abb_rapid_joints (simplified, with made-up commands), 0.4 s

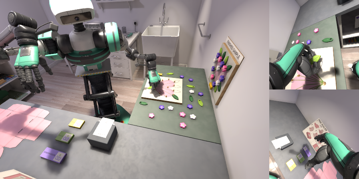R joints 109 40 -72 107 -106 98 -117, 487 -97 390, 0 0 -100, 100 0 0, 96, tips 15 -12 123, 21 106 124, 4 106 125, -13 107 122, -28 104 102. L joints -34 22 46 136 50 -80 -8, 277 419 62, -9 -1 -100, -100 -4 9, 12, tips 18 -28 107, 18 -65 108, 6 -44 65, -10 -42 58, -22 -41 52. Torso joints 282. Base. Camera 961 198 667, -75 10 -65, 19 98 -7
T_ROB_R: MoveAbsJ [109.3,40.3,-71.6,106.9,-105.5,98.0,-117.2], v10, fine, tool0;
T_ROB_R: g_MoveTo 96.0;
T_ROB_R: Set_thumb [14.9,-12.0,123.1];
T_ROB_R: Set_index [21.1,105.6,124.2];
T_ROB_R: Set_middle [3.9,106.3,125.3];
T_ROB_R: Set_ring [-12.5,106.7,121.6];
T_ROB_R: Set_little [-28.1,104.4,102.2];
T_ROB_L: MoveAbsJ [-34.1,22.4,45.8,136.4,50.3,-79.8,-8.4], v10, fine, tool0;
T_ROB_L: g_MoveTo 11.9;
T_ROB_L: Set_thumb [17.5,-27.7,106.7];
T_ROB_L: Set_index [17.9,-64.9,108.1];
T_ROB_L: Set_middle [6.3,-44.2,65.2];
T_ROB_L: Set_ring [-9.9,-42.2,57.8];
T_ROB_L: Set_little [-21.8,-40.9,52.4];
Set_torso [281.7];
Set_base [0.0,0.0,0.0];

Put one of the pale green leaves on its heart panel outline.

T_ROB_L: MoveAbsJ [-35.9,16.1,47.6,138.8,42.1,-79.4,0.8], v80, fine, tool0;
T_ROB_L: g_MoveTo 0.0;
T_ROB_L: Set_thumb [17.3,-29.7,105.0];
T_ROB_L: Set_index [18.5,-60.7,106.2];
T_ROB_L: Set_middle [6.3,-44.3,65.4];
T_ROB_L: Set_ring [-10.0,-42.0,58.4];
T_ROB_L: Set_little [-21.1,-40.5,53.2];
Set_base [0.0,-0.1,0.0];
